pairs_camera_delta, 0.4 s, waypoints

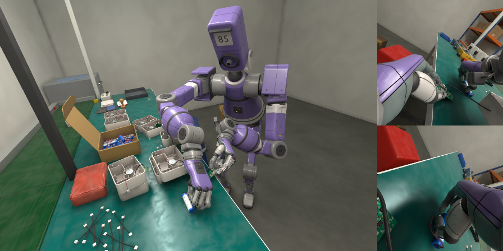R 18 249 560, -28 95 13, 51 27 -82, 3, tips 18 33 107, 18 60 108, 6 43 74, -10 40 66. L 91 158 674, -70 65 -31, -61 -31 72, 7, tips 16 -42 124, 15 -75 126, 5 -54 123, -10 -40 66. Camera 479, -9 -89 -45

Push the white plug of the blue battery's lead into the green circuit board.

R: position x=+0 y=+2 z=+0 rotation rx=+1.3 ry=+0.6 rz=-2.1 grip=+1 thumb thumb_x=+0 thumb_y=+1 thumb_z=+0 middle middle_x=+0 middle_y=+0 middle_z=+0 ring ring_x=+0 ring_y=+0 ring_z=+0 | L: position x=+0 y=+0 z=+0 grip=-7 thumb thumb_x=+0 thumb_y=-7 thumb_z=-2 index index_x=+0 index_y=+4 index_z=+0 middle middle_x=+0 middle_y=+1 middle_z=-1 ring ring_x=+0 ring_y=+0 ring_z=-1
